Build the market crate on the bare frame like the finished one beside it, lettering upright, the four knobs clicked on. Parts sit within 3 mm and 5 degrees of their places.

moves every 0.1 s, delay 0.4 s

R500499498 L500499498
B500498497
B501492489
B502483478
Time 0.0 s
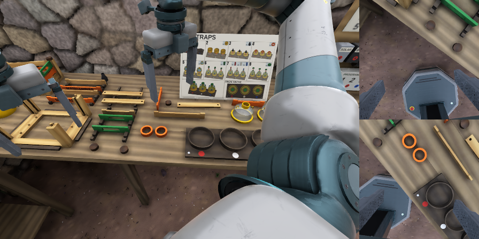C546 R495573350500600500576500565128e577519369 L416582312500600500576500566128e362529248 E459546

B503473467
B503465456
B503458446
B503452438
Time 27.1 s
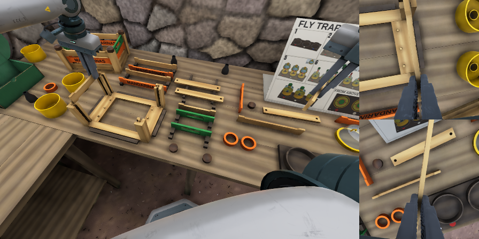C554 R605587336500600500569500427007e659556282 L412606379490599503404490527007e378534302 E482554

hold
hold
L499507499
L500516499e502506502
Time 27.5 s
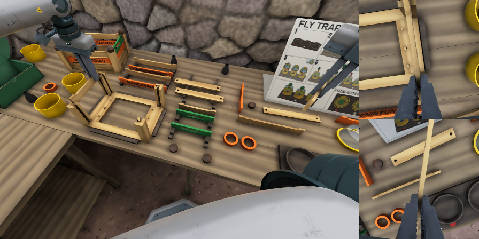C554 R605587336500600500569500427007e659556282 L411608379500600500404500528007e376537301 E482554

L500528498
L500536498
L500540498
L499541498
L499537498
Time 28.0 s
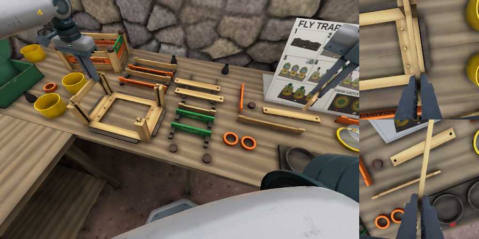C554 R605587336500600500569500427007e659556282 L411611380500600500404500528007e376539302 E482554

L499532499
L500524499
L500516499500500500511
hold
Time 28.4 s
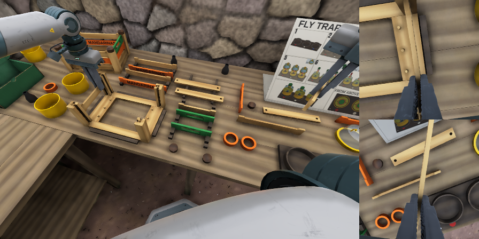C554 R605587336500600500569500427007e659556282 L411625379500600500404500528007e376546302 E482554

hold
hold
hold
hold
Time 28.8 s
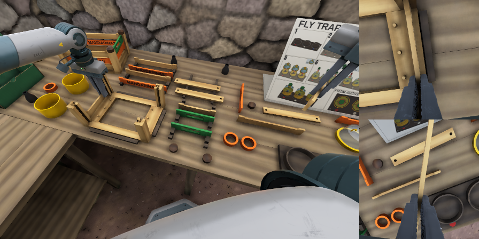C554 R605587336500600500569500427007e659556282 L411633379500600500404500528018e377550303 E482554

R490500501500501500500 L499489498
R478501505501502500500 L499477498
R459503512501505500500 L498457494
R442505517502507500500 L496443488
R430507521502509500500 L490436474
R424507522503510500500 L484439460
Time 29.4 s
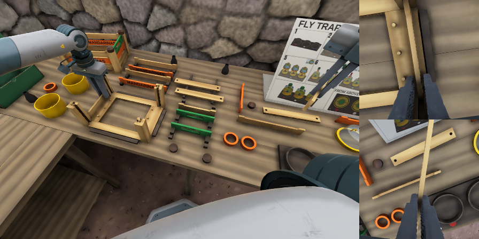C554 R603587336500600500568500427007e658555284 L411632379500600500404500528018e376549303 E482554

R422507521503511501500 L478449445e462469458
R421506519504512501500e456466567 L474460436e458475450
R421506516504512501500e449465565 L472470429
R420505514504513500500 L471477427
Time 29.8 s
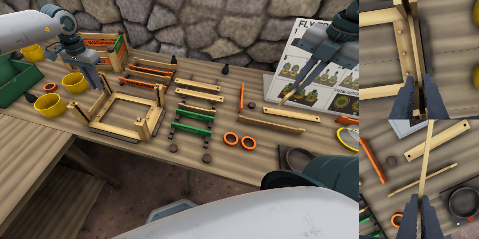C555 R585589342501600502562500421007e651545302 L409614374499600500404499528018e370538296 E482554

R420504511504514500500 L471480425
R419503509503514500500 L470482425
R419502506503515500500e423475555 L471483425
R419501504504515500500e418476549 L471483425
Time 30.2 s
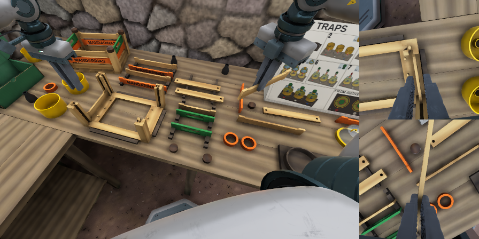C554 R559592349502600505551503414007e636533324 L401600354499600501404499528018e355531278 E482554

R419500501504515500500e415477542 L471482425
R419500498504515500500e412479535 L471482424
R420499494504515499500 L471482425
R421498492504515499500 L472483425
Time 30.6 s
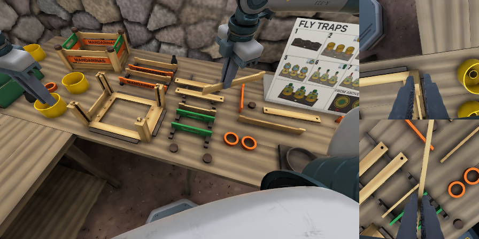C555 R532593352504600508535506407007e610524343 L392594329499600501404499528018e343530255 E482554

R422497489504515499500 L472485426
R422496487503514499500 L474487429
R423496485503514499500e410489501 L477496437
R423496485503514499500e411490494 L482504449
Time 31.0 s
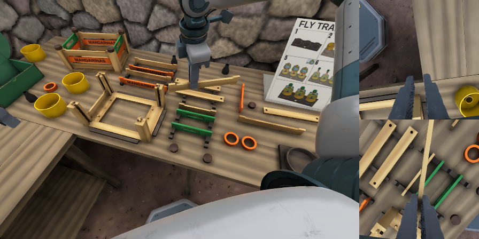C554 R508593352507599510520509403007e588519352 L383589308500600501404499528018e338532236 E482554

R424496485503514499500e413492488 L489511466
R424496485503513499500 L494512481
R424496485502512499500 L499509492
R424496485502511499500
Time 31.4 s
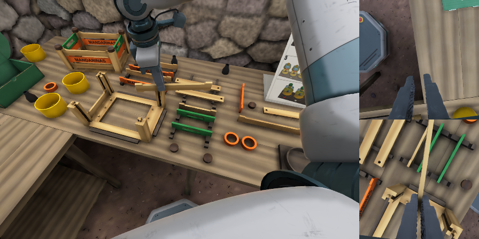C554 R479592348512598513502512401007e549513356 L373585282500600501404500528018e336540207 E482554

R425500484502511499500
R429505484502510499500
R443515487502508500500
R459523491502506500500
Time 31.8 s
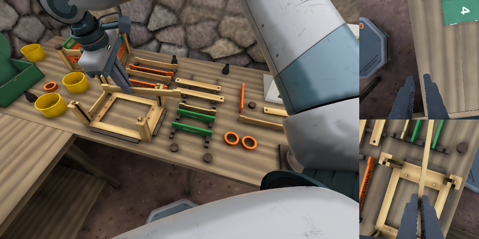C554 R452591344517598513486515402007e521513350 L371589276500600500404500528018e337543201 E482554

R478524496
R492520499
R499512500500501501500
hold
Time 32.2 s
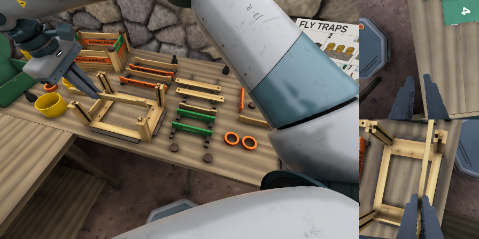C554 R429594339520597512476517405007e499518340 L371589276500600500404500528018e337543202 E482554

hold
hold
hold
hold
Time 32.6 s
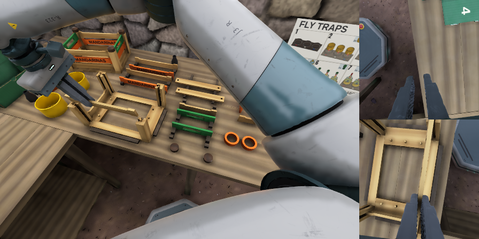C554 R425600338520597513473518405007e496521339 L371589276500600500404500528018e337543202 E482554

hold
hold
R503499500 L503499500
hold
R503499500
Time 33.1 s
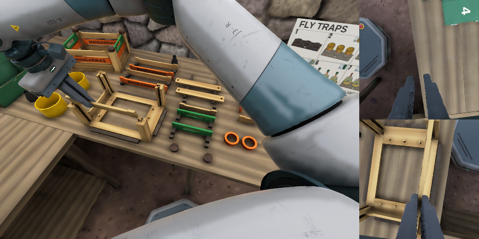C554 R425601338520597512473518405007e496522339 L371589276500600500404500528018e337543202 E482554

hold
hold
R501501499
R500503498
R500507498
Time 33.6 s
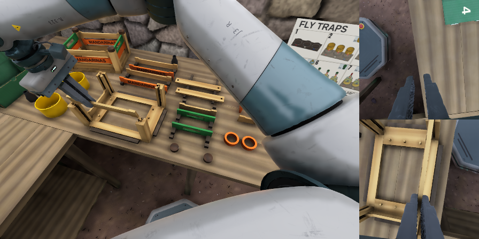C554 R426601338520597512473518405007e496522340 L371589276500600500404500528018e337543202 E482554

R501509499
R501508500
R500506500
R500503499501500501500
R500502497501500502500
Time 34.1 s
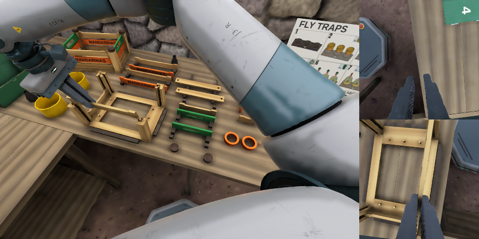C554 R425602338520597512473518405007e496523340 L371589276500600500404500528018e337543202 E482554

R500502497499500502500
R501502497496500502500
R501502499492500502500
R502503500489500503500
